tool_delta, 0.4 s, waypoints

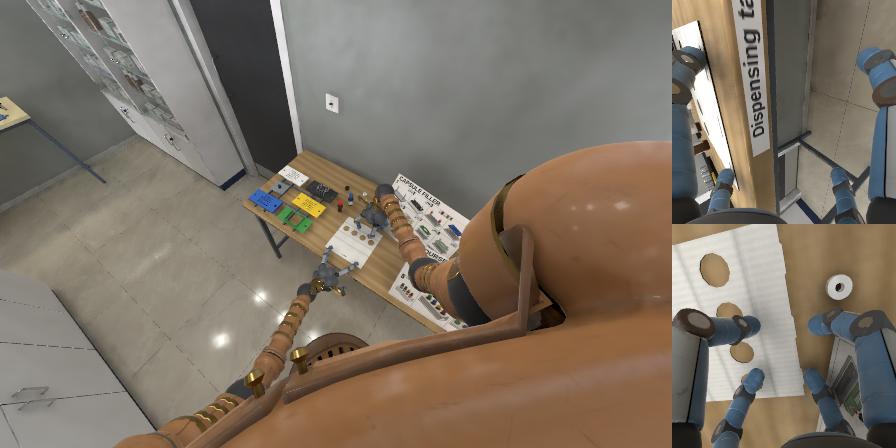R 177 1025 642, -12 99 0, 99 12 -1, 79, tips 0 -49 179, 50 0 179, 0 50 179, -50 0 179. L 6 1103 439, 44 63 63, 32 55 -77, 195, tips 0 110 179, 113 -2 178, 2 -113 178, -110 0 179. Base. Head -25 57. Camera 1853, 0 84 54, 100 0 0

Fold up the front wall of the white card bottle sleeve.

R501501508500501500501i500500500m500500500r500500500 L496505503499499500494t500500500i496503502m497504502r500500500 B500500500
